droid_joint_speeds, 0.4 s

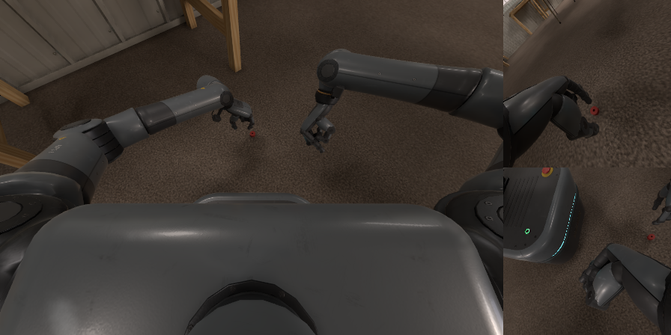R joints 57 69 -70 115 107 -91 -8, 365 -219 268, -64 -49 -59, 0 77 -64, 0, tips 23 44 80, 24 48 124, 6 44 75, -13 40 66. L joints 45 37 -64 85 78 -50 -34, 549 41 118, -4 6 -100, -19 98 7, 26, tips 17 -17 124, 26 -75 125, 6 -44 75, -13 -40 67. Torso joints 32. Base. Head 0 69. Camera 106 0 761, 36 0 -93, 0 -100 0

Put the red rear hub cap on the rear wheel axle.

[0.00, 0.00, 0.00, 0.00, 0.00, 0.00, 0.00, 1.00, 0.000, 0.000, 0.000, 0.000, 0.000, 0.000, 0.000, 0.000, 0.000, 0.000, 0.000, 0.000, -0.05, -0.54, -0.02, -0.74, -0.15, 0.44, 0.13, 0.73, 0.000, 0.000, 0.000, 0.000, 0.000, 0.000, 0.000, 0.000, 0.000, 0.000, 0.000, 0.000, 0.000, 0.000, 0.000, 0.000, 0.00, 0.00]
